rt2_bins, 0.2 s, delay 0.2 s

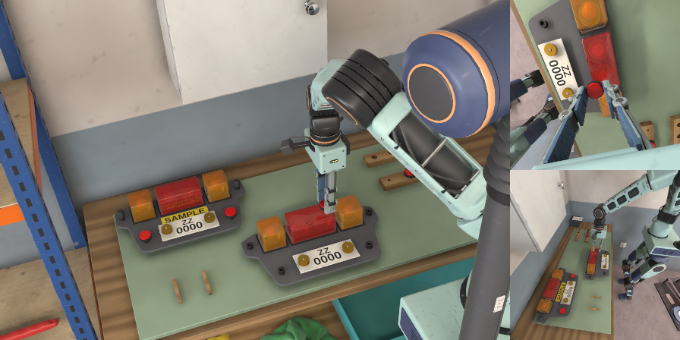R 476 154 145, 1 -1 -100, 100 1 1, 30. Base. Camera -565 561 1187, 74 -18 -64, -30 -95 -8

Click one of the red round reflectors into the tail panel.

0 110 161 125 128 128 128 219 128 128 128
